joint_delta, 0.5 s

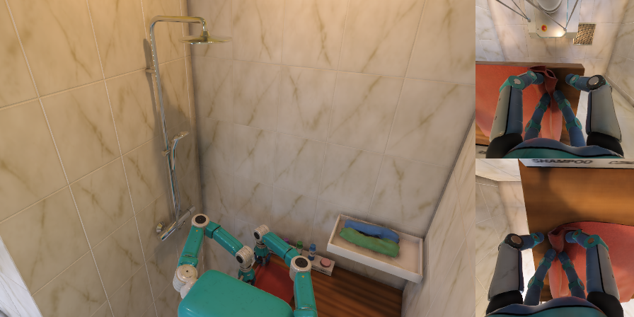R joints 98 2 -72 51 -92 92 22, 486 90 29, 0 -3 -100, -70 -71 2, 35, tips 0 -31 123, 31 0 124, 0 17 126, -6 0 123. L joints 92 46 -78 132 -90 78 -121, 308 87 28, 1 -9 -100, -70 71 -7, 35, tips 0 31 123, 31 0 123, 0 -18 127, -6 0 123. Torso joints 332. Base. Camera -615 -357 1357, 77 42 -49, 47 -88 0

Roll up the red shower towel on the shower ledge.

R498534512542506500509493i500500499m500494499r501500500 L545460497461549534505484t500500500i499500500m500508497r500500499
